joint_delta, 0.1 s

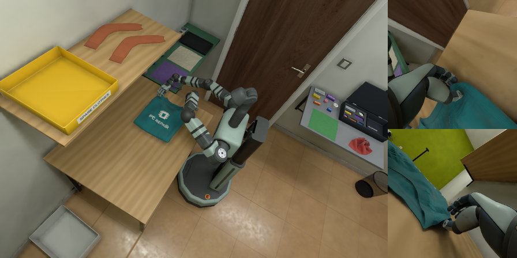R joints 75 39 75 41 -23 -69 -88, 625 -208 32, 18 65 -73, 21 70 68, 23, tips 12 21 104, 18 57 105, 3 58 105, -11 55 102. L joints 111 -18 74 78 55 -21 -89, 378 -171 33, 13 35 -93, 17 91 37, 23, tips 13 -22 104, 18 -58 105, 3 -57 105, -10 -55 102. Torso joints 629. Base. Camera 223 876 1429, 3 -55 -83, -91 -35 20

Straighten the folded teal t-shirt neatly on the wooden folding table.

R510524482534494530506501t500499500i500500500m500500501r500503500 L485518510512473515499501t500501500i499501500m500499500r500497500 B500500500
